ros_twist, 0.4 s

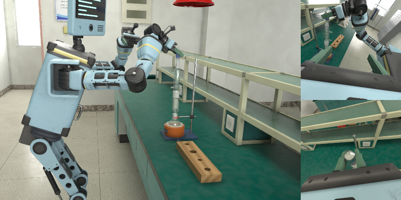R 639 -143 481, 81 18 -56, 21 -98 -1, 25. L 416 76 515, 12 -92 -38, -97 -19 15, 110. Base. Camera 173 -1636 592, 20 95 -24, 98 -19 3

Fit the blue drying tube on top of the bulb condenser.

right_twist: {linear: {x: 0.000, y: 0.000, z: -0.024}, angular: {x: 0.00, y: 0.00, z: -0.02}}
right_gripper: {position: 0.015}
left_twist: {linear: {x: 0.000, y: 0.000, z: 0.000}, angular: {x: 0.00, y: 0.00, z: 0.00}}
left_gripper: {position: 0.110}
cmd_vel: {linear: {x: 0.000, y: 0.000}, angular: {z: 0.000}}
